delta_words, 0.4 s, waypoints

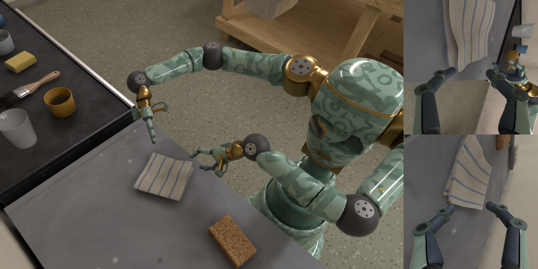R -110 673 513, 29 53 -80, 13 -85 -52, 35, tips 0 -23 97, 0 22 97. L 17 669 440, -78 61 14, -57 -79 23, 35, tips 0 23 96, 0 -22 97. Camera 1651, 3 78 62, 100 -4 0

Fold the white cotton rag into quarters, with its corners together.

R left 2 up 54 away 8 open 5t500498500i500503500 L right 12 up 58 near 1 tipaway 0 open 5t500502500i500497500
